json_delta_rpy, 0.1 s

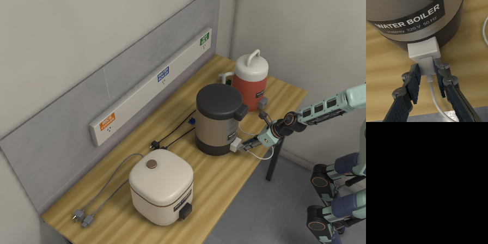R 564 170 63, 58 -6 -81, -22 -97 -9, 26. Base. Camera 494 1205 1273, 22 -65 -73, -94 -33 1

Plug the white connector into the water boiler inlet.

{"arm": {"grip": 0.00}}
